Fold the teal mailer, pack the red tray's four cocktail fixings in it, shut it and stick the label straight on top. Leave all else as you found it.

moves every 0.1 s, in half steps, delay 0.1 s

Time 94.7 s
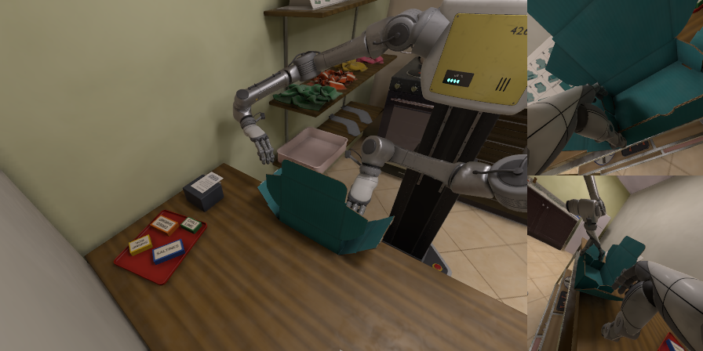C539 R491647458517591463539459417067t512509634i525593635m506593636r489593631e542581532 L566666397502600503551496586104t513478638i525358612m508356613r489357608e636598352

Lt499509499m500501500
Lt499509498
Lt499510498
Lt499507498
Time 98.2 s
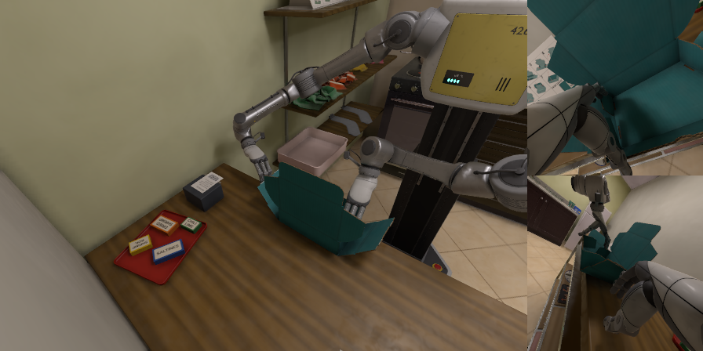C539 R491667451516591463538460417044t514521634i525581635m506581636r489582631e541593519 L565666395502600504551496586104t509511632i525358612m507356612r489357608e636598351

R536462471500494506500
R536460471500492506500e501478525
R536460469500490506500
R539462468500490506500
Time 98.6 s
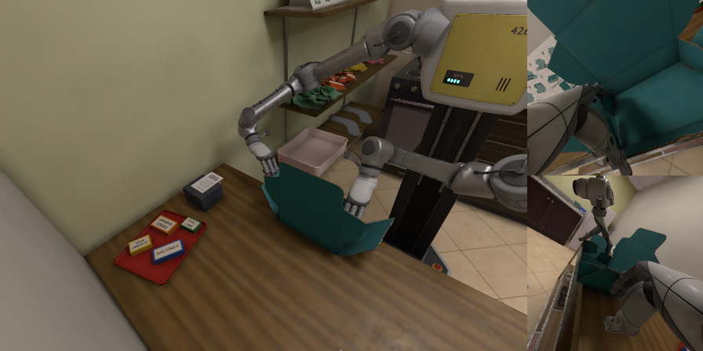C539 R497660445514593465545462419044t514521634i525581635m506581636r489582631e542589526 L565666395502600504551496586104t509511632i525358612m507356612r489357608e636598351

R542464464498490506500
R542470464498490508500
R542474464498490508500
R539480468500492506500
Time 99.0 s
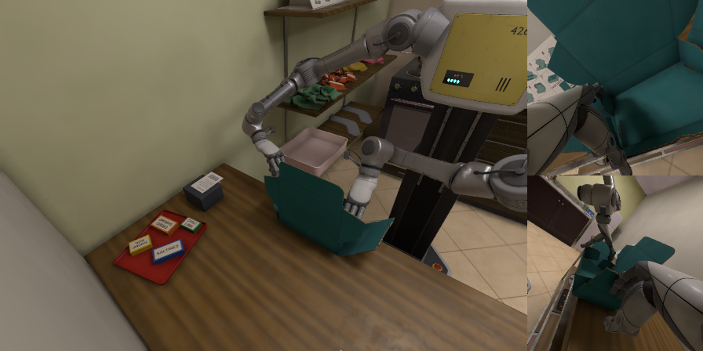C539 R505654438512593465552465422044t514521634i525581635m506581636r489582631e543587529 L565666395502600504551496586104t509511632i525358612m507356612r489357608e636598351

R531484472500492506500
R520490483
Rm500501499
R504498499
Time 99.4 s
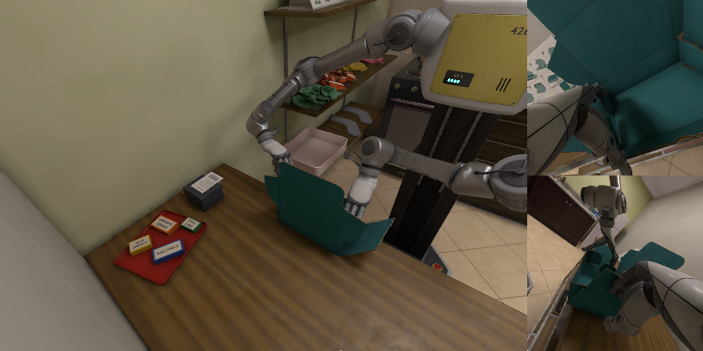C539 R509652434510593466556466424043t514521634i525581635m506580635r489582631e543586529 L565666395502600504551496586104t509511632i525358612m507356612r489357608e636598351

hold
hold
hold
L502504501502500499500
Rm501501501 L502506501505500497500
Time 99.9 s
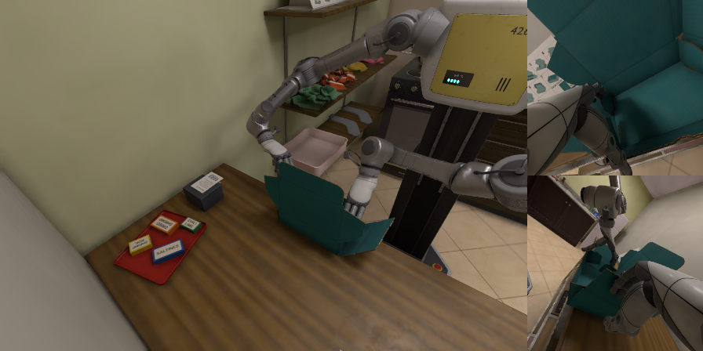C539 R509652434510593466556466424044t514521634i525581635m506581635r489582631e543586529 L565666395502600504551496586104t509511632i525358612m507356612r489357608e636598351

hold
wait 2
Lt500501500
Lt501495502
Rm499500500 Lt501490503
